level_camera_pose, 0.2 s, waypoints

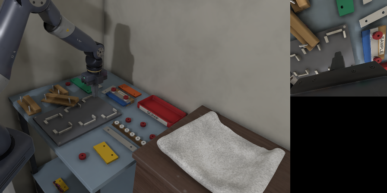R -179 581 902, 0 100 0, 68 0 74, 0. Camera 652, 6 53 84, 99 -10 0
R455645476500600500568500574000

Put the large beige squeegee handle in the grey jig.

R454645476501600500567500574001
